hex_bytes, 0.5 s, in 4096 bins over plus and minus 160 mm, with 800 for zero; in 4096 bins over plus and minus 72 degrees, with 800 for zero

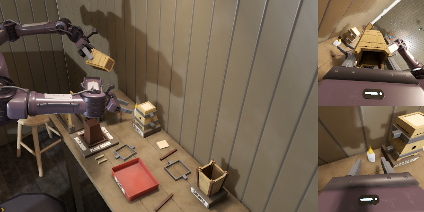R -124 971 1299, 79 53 29, 35 0 -94, 58. L -275 749 1368, 58 29 -76, -40 -71 -58, 80. Base. Camera 1037, 2 59 81, 100 -4 0

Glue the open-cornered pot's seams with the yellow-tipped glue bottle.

7C880CA3A7F880C7FA85E800800800800800800629800800800
